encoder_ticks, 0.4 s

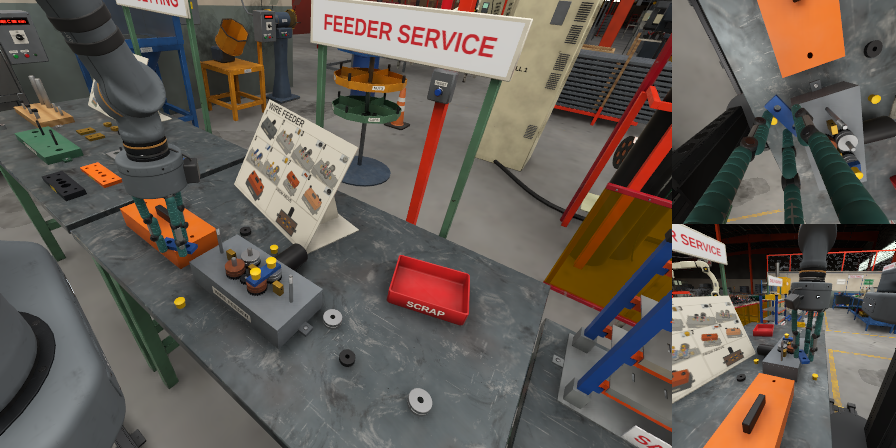R joints -95 72 34 125 -6 24 75, 329 275 940, 0 0 -100, 86 52 0, 35. Torso joints 847. Base. Camera 178 -286 1385, 60 53 -60, 70 -71 7
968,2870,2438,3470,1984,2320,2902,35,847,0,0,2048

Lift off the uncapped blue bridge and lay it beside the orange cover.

947,2818,2554,3484,2028,2167,3269,24,847,0,0,2048
